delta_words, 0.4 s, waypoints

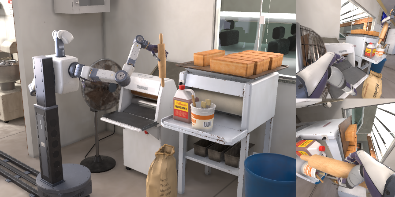R 104 467 2628, 57 67 -47, 69 -7 72, 48, tips 17 14 125, 21 78 125, 4 76 125, -12 71 122, -27 91 109. L -516 753 3013, 62 60 -51, -78 40 -48, 96, tips 15 12 123, 21 -106 124, 4 -106 125, -13 -107 122, -28 -104 102. Base. Camera 1740, 0 28 96, 100 0 0

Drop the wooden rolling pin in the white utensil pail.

R right 11 up 22 near 11 tipnear 4 ccw 1 tipleft 1 close 15t499539488i499479495m501488497r501496499l500502499 L left 1 tipaway 0 B500500500
